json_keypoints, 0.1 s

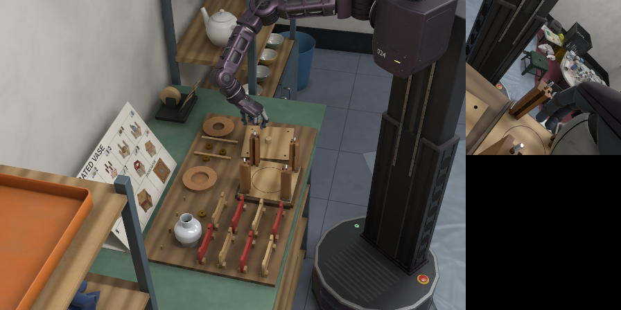R 426 -273 222, 0 0 -100, -61 80 0, 45, tips 12 11 104, 20 68 105, 5 68 105, -8 33 55, -18 33 50. Base. Camera 1366 947 1468, -43 -61 -67, -80 60 -4
{"arm": {"points": [426.0, -272.4, 342.5, 445.3, -298.3, 222.5, 406.0, -246.8, 222.5], "thumb": [12.4, 10.5, 104.0], "index": [19.6, 67.6, 105.4], "middle": [4.9, 68.1, 104.9], "ring": [-8.1, 33.5, 55.3], "little": [-18.0, 32.6, 50.0]}, "base": [0.0, 0.0, 0.000]}

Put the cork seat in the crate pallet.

{"arm": {"points": [425.2, -271.8, 342.9, 444.6, -297.7, 222.9, 405.4, -246.2, 223.0], "thumb": [12.5, 10.4, 104.0], "index": [19.6, 67.2, 105.7], "middle": [4.9, 68.0, 104.9], "ring": [-8.1, 33.4, 55.3], "little": [-17.4, 32.7, 49.2]}, "base": [24.6, 18.5, 0.000]}
